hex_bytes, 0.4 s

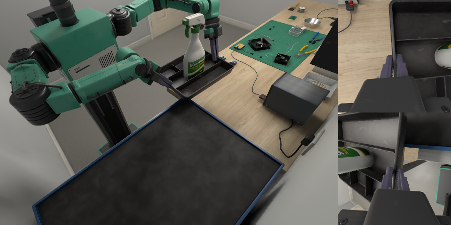R -46 509 587, 52 79 32, -62 61 -50, 8. L 185 518 770, 14 91 -40, -77 -15 -62, 7. Camera 752, -7 76 64, 100 9 0

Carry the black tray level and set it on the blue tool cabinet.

AA2A9B63380784B840FFFA5FB3499E7E37F384EFFD
